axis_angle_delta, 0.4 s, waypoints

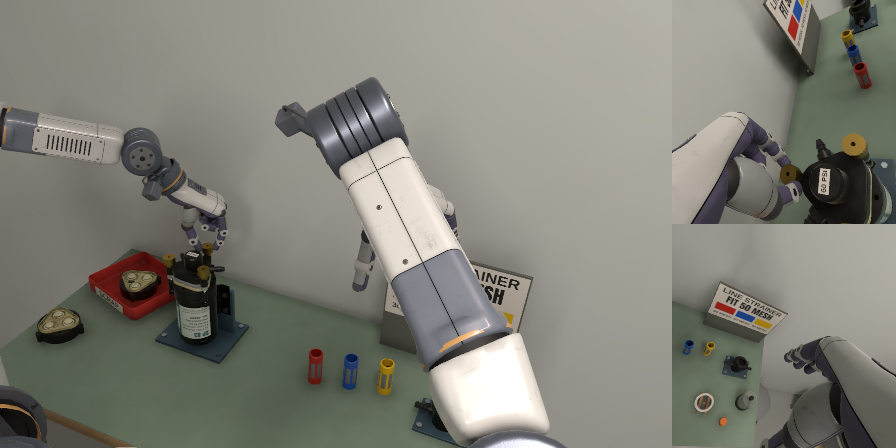R 513 -215 474, 0 0 -100, 100 0 0, 96, tips 15 -12 123, 21 106 124, 4 106 125, -13 107 122, -28 104 102. L 620 286 206, 0 1 -100, -81 58 0, 7, tips 16 -32 124, 15 -62 125, 7 -45 63, -10 -43 56, -22 -42 51. Camera 13 -544 875, 66 55 -52, 67 -74 6

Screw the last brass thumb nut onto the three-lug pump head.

right position: 0.0 -0.1 0.0; rotation: 0.28 0.30 0.91 0.1
left position: -0.1 -0.1 0.0; rotation: 0.00 0.01 -1.00 39.7; gripper: 0.0; thumb: 0.2 -2.1 -0.8; index: 0.3 1.9 -0.7; middle: 0.0 0.1 0.1; ring: 0.0 0.0 0.0; little: 0.1 0.1 0.1
